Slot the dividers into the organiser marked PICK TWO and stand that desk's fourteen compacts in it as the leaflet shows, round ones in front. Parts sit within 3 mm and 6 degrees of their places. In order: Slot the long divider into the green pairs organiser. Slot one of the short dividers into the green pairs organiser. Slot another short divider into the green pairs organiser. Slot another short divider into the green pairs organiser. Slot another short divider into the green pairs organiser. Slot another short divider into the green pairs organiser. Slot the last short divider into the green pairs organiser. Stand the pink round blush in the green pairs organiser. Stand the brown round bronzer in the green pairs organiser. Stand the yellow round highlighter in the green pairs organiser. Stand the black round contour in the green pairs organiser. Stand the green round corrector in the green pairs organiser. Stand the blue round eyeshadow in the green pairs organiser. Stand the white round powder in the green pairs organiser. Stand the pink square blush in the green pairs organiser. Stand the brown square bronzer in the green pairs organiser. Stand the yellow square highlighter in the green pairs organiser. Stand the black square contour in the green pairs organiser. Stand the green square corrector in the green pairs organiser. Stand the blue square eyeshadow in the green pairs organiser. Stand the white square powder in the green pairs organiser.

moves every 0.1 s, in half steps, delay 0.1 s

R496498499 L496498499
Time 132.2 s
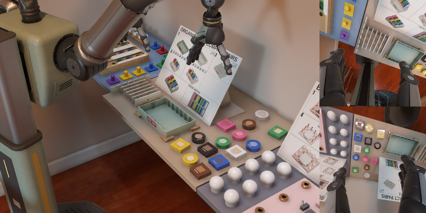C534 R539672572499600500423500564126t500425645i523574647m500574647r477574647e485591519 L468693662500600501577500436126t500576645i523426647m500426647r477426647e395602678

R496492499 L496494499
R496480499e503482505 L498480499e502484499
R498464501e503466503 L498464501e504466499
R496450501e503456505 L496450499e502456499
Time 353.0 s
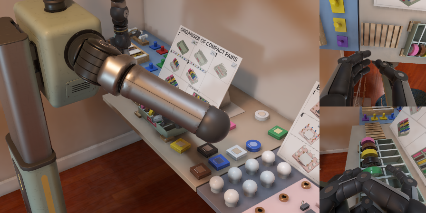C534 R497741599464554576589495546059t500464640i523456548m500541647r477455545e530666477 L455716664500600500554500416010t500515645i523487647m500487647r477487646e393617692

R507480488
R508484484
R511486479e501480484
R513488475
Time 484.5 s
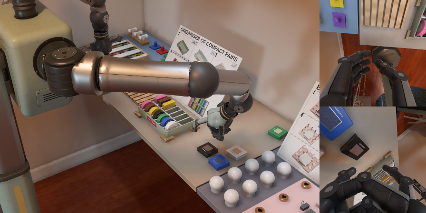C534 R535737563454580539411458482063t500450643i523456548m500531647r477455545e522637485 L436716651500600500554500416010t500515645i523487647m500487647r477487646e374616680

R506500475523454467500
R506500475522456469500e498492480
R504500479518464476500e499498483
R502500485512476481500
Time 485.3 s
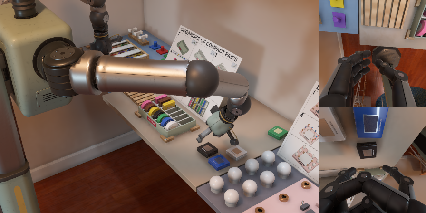C534 R537737556463584538421493439063t500450643i523456548m500531647r477455545e521633478 L436716651500600500554500416010t500515645i523487647m500487647r477487646e374616680

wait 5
R500506496
R503514492
R506528487
R509536482e501534506
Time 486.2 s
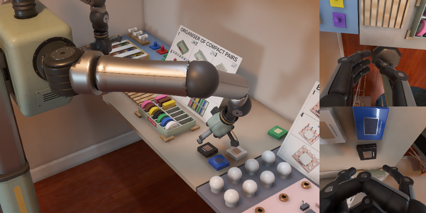C534 R537739556462584538421493439063t500450643i523456548m500531647r477455545e521633479 L436716651500600500554500416010t500515645i523487647m500487647r477487646e374616680

R511542483e499542506
R508542486e500534512
R501536494e499520516
R498528499
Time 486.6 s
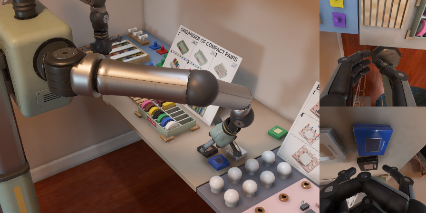C534 R540748552462584538421492439063t500450643i523456548m500531647r477455545e521640480 L436716651500600500554500416010t500515645i523487647m500487647r477487646e374616680

R498520499
R498512499
hold
R497504498t500501498
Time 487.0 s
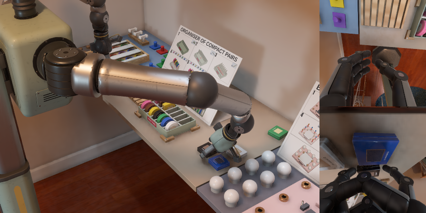C534 R540753552462584538421493439063t500451642i523456548m500531647r477455545e522643482 L436716651500600500554500416010t500515645i523487647m500487647r477487646e374616680

Rt500499498
Rt500497497
Rt500497497
Rt500499498
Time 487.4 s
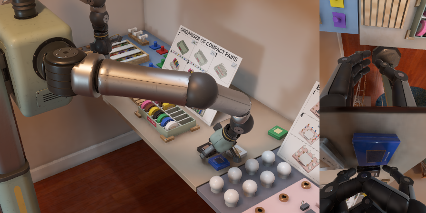C534 R540753553463584538421493438063t500450640i523456548m500531647r477455545e521643481 L436716651500600500554500416010t500515645i523487647m500487647r477487646e374616680

R499498497500502500500t500498501m500491500
Rt500512500m500490500
R498498499t500518500m500490500
Rt500521500m500491500
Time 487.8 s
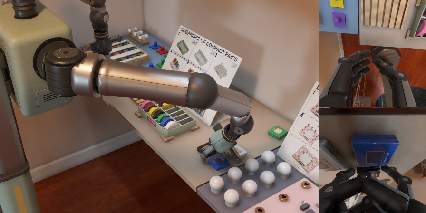C534 R540753552463584539421493439058t500450640i523456548m500526647r477455545e521643481 L436716651500600500554500416010t500515645i523487647m500487647r477487646e374616680

Rt500517499m500489499
hold
Rt500510498
Rt500506498
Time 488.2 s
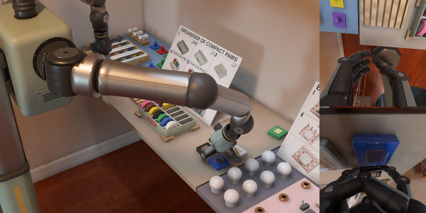C534 R540753552463584539421493439050t500461641i523456548m500529649r477455545e521643481 L436716651500600500554500416010t500515645i523487647m500487647r477487646e374616680

Rt500502498
Rt500500497
hold
hold
R500482500497506505500
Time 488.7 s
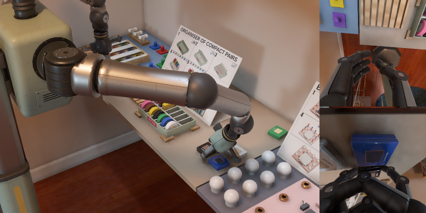C534 R540753552463584539421493439051t500457638i523456548m500526649r477455545e521643481 L436716651500600500554500416010t500515645i523487647m500487647r477487646e374616680

R499462502493516512500
R497452508485528521500
R494454513478538531500
R494462517477542537500
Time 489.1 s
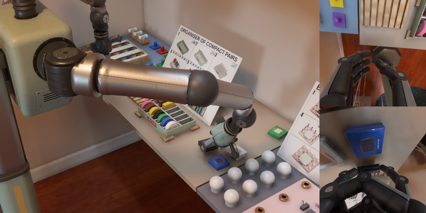C534 R540746553459583537414478453051t500456638i523456548m500524649r477455545e522641481 L436716651500600500554500416010t500515645i523487647m500487647r477487646e374616680

R494472517477544537500
R495480520477542537500
R493484519477542537500
R493486519478542536500
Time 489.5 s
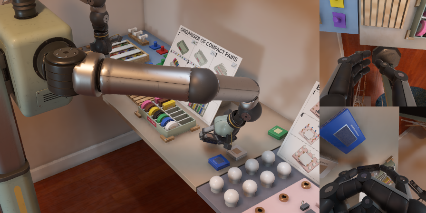C534 R539740558448577538415448489051t500456638i523456548m500524649r477455545e522642487 L436716651500600500554500416010t500515645i523487647m500487647r477487646e374616680

R493486519476542535500
R491488518475544536500
R493488519478544536500
R493488519478542536500
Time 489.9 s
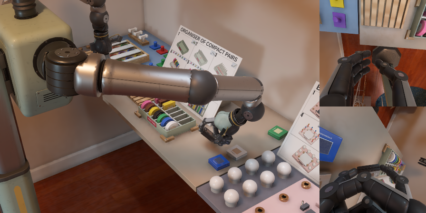C534 R537738562442569543434429526051t500456638i523456548m500524649r477455545e522647492 L436716651500600500554500416010t500515645i523487647m500487647r477487646e374616680

R491488518477542537500
R491488518477542537500
R491488518478542536500
R491486518478544536500
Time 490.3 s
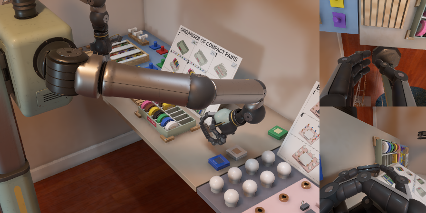C534 R536735567439561550468423555051t500456638i523456548m500524649r477455545e521652495 L436716651500600500554500416010t500515645i523487647m500487647r477487646e374616680

R490488515476544535500
R490488515476542535500e493520474
R491488518478544536500e492522467
R491488518478544536500e490528468
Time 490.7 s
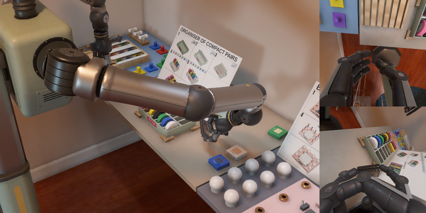C534 R535733571441556559509432573051t500456638i523456548m500524649r477455545e520657490 L436716651500600500554500416010t500515645i523487647m500487647r477487646e374616680

R490490515477544537500
R492490516477544537500
R492492516478544536500
R490492515478544536500
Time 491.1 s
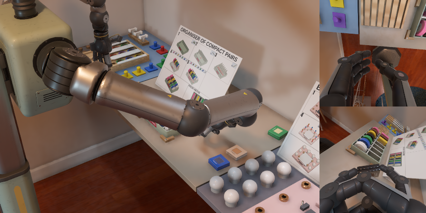C534 R534731575448552568550454573051t500456638i523456548m500524649r477455545e517664482 L436716651500600500554500416010t500515645i523487647m500487647r477487646e374616680

R492494514478542536500
R493496512479540534500
R494498510481536531500
R495500508486526522500
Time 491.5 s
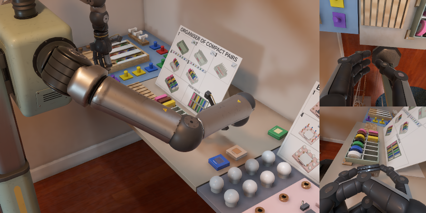C534 R532730578457552574579482559051t500456638i523456548m500524649r477455545e512671475 L436716651500600500554500416010t500515645i523487647m500487647r477487646e374616680

R495502504492516514500
R497502501495510508500
R498500499498506503500
R498500499499504502500
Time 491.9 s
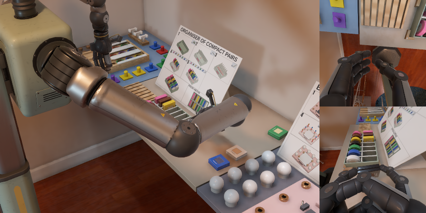C534 R532731579460552575586494550051t500456638i523456548m500524649r477455545e510674472 L436716651500600500554500416010t500515645i523487647m500487647r477487646e374616680

R497500498498504503500
R498500499
R498500499
hold
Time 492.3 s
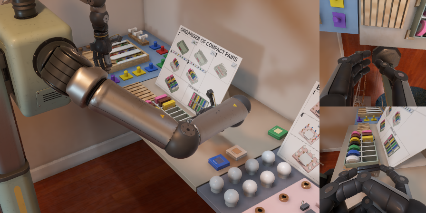C534 R532731579461553576588496548051t500456638i523456548m500524649r477455545e509674472 L436716651500600500554500416010t500515645i523487647m500487647r477487646e374616680

hold
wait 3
R488498516
R475498536501502498500
R460498557501504498500
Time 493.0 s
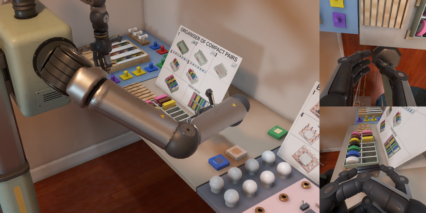C534 R531731582461552576588496548051t500456638i523456548m500524649r477455545e509675472 L436716651500600500554500416010t500515645i523487647m500487647r477487646e374616680

R452498569503504499500
R448498576504504498500e493524531
R450496577504506498500
R448498576503506499500
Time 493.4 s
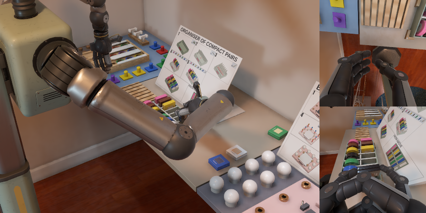C534 R521731597464552578589494545051t500456638i523456548m500524649r477455545e508680477 L436716651500600500554500416010t500515645i523487647m500487647r477487646e374616680

R449498574503504499500
R460496557504504498500
R470498540
R482498522
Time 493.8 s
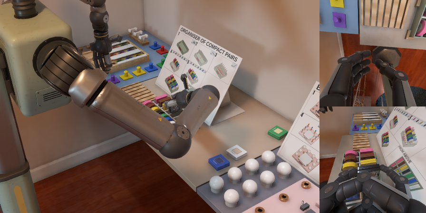C534 R511731612467550580590492542051t500456638i523456548m500524649r477455545e505686485 L436716652500600500554500416010t500515645i523487647m500487647r477487646e374616680

R491498511
hold
R498498499
R498498499
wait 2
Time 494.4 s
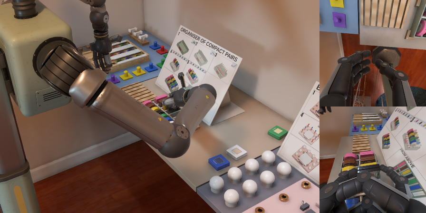C534 R510731614467550580590492542051t500456638i523456548m500524649r477455545e505687487 L436716652500600500554500416010t500515645i523487647m500487647r477487646e374616680

hold
R498504499498500499500
R498512499
R498518499
R499522497499502502500
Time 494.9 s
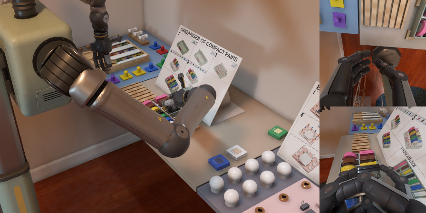C534 R510733614467551580590492542051t500456638i523456548m500524649r477455545e504687488 L436716652500600500554500416010t500515645i523487647m500487647r477487646e374616680

R501524498498502503500
R502524501498500503500
R502520501497500505500
R500514500495500504500
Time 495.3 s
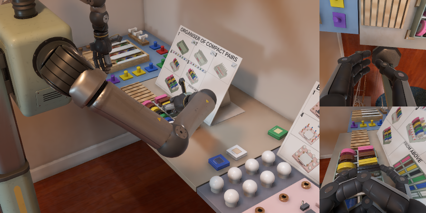C534 R510739615466551579591495542051t500456638i523456548m500524649r477455545e504689490 L436716651500600500554500416010t500515645i523487647m500487647r477487646e374616680

R500508500496500502500
R501506498499500502500
hold
hold
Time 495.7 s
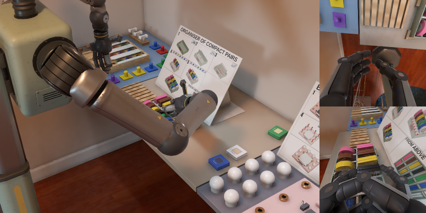C534 R510741615465552578591498542051t500456638i523456548m500524649r477455545e504689492 L436716652500600500554500416010t500515645i523487647m500487647r477487646e374616680

R498498499
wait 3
Rt500495506m500509500
Rt500498507m500511500
R498498499499500502500t500500507m500511500
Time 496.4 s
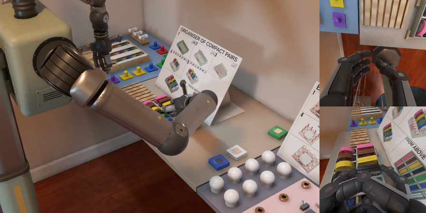C534 R510741615465552578591498542052t500455639i523456548m500525649r477455545e504689492 L436716652500600500554500416010t500515645i523487647m500487647r477487646e374616680

Rt500498503i500500499m500505499
R498500496500500500500t500498500i500500499m500499498
Rt500498498i500501500m500497498
R499498497t500498498i500501500m500497499
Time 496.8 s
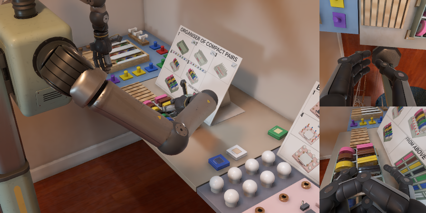C534 R510741615465552578591499542064t500452645i523456548m500534648r477455545e504689492 L436716652500600500554500416010t500515645i523487647m500487647r477487646e374616680

Rt500500498i500501500
Rt500501499i500500499
Ri500500499
Rt500501499
hold
R498496499
R498480499500496496500
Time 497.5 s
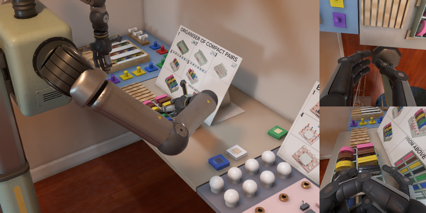C534 R510741615465552578591498542060t500453642i523456548m500531647r477455545e504689492 L436716652500600500554500416010t500515645i523487647m500487647r477487646e374616680

R499462497499492490500
R509454494498488485500
R519456488496486481500
R535464482494480475500
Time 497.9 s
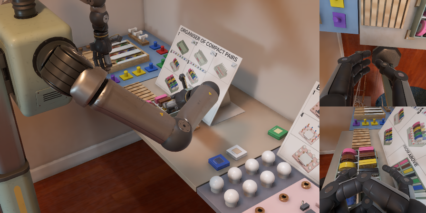C534 R512734614465556575587491548060t500453642i523456548m500531647r477455545e506685492 L436716652500600500554500416010t500515645i523487647m500487647r477487646e374616680

R548474476493476470500e538440519
R565482467493470462500
R581486461493466455500
R583486457493464455500
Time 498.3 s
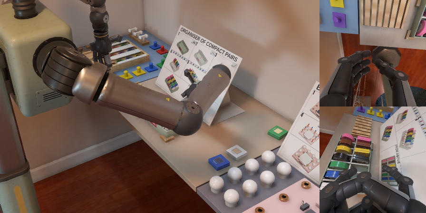C534 R524729609467568565572473564060t500453642i523456548m500531647r477455545e514673495 L436716652500600500554500416010t500515645i523487647m500487647r477487646e374616680

R586486457491462454500
R584490460491464454500
R585492461490464451500
R586498464490464451500
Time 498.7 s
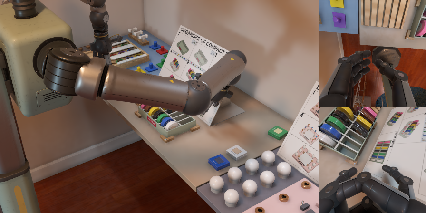C534 R543728600476581553539458582060t500453642i523456548m500531647r477455545e519660500 L436716652500600500554500416010t500515645i523487647m500487647r477487646e374616680

R587502467490464451500
R589506471491464454500
R592510473491464454500
R592514477492464453500
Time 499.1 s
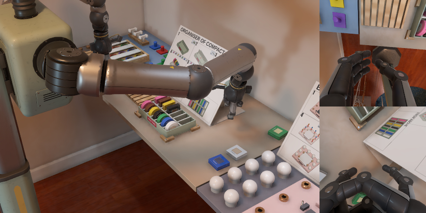C534 R563729593493590543499457590060t500453642i523456548m500531647r477455545e521650505 L436716651500600500554500416010t500515645i523487647m500487647r477487646e374616680

R592516477492464453500
R592518477490464451500
R593518476491464450500
R592520477493464451500
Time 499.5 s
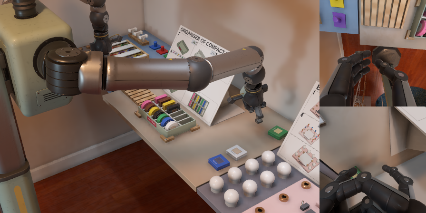C534 R584733588514591538461469587060t500453642i523456548m500531647r477455545e521647512 L436716652500600500554500416010t500515645i523487647m500487647r477487646e374616680

R589520478494466454500
R569516484494474464500
R548510487497482475500
R526506493499488483500
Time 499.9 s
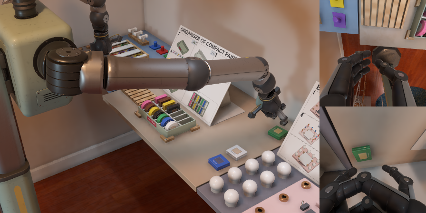C534 R603737585531586539436489576060t500453642i523456548m500531647r477455545e519649516 L436716651500600500554500416010t500515645i523487647m500487647r477487646e374616680

R510504495499494490500
R502500497
R498500496
hold
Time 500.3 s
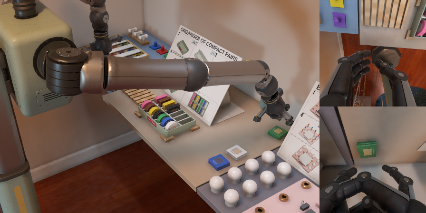C534 R606737584535585540432493573060t500453642i523456548m500531647r477455545e518651518 L436716651500600500554500416010t500515645i523487647m500487647r477487646e374616680

hold
hold
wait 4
R492496497
hold
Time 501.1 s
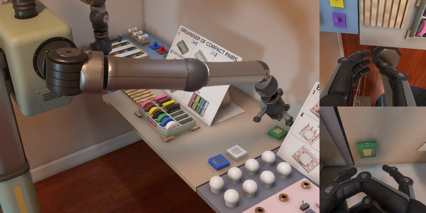C534 R606738584535585540432493573060t500453642i523456548m500531647r477455545e518651518 L436716652500600500554500416010t500515645i523487647m500487647r477487646e374616680

hold
hold
R493504493
R489514491
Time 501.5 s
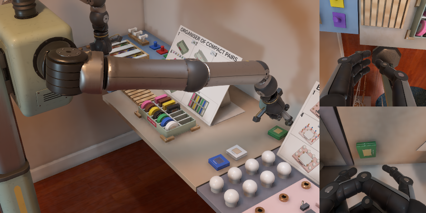C534 R605738584535585540432493573060t500453642i523456548m500531647r477455545e519651517 L436716651500600500554500416010t500515645i523487647m500487647r477487646e374616680

R485528486
R482536484
R482542484
R486542489
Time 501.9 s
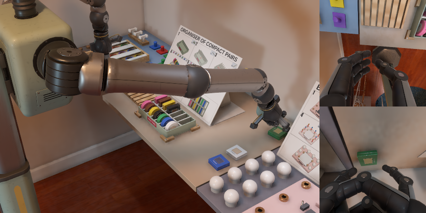C534 R603745581534585540432493573060t500453642i523456548m500531647r477455545e519654513 L436716651500600500554500416010t500515645i523487647m500487647r477487646e374616680

R490536494
R493528496
R497518498
R497512498
